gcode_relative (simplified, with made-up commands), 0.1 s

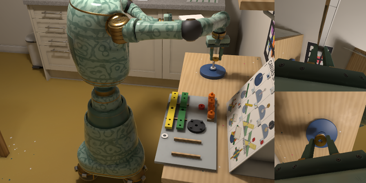R 565 -269 108, 0 1 -100, -94 34 0, 35. L 539 73 175, 94 -35 -3, 3 0 100, 15. Base. Camera -225 -1453 870, 23 79 -57, 95 -31 -5

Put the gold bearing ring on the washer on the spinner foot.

T1 G91 G1 X1.8 Y5.4 Z-1.8 A0.0 B0.0 C0.0 S24.0
T2 G91 G1 X0.0 Y0.0 Z0.0 A0.0 B0.0 C0.0 S7.4
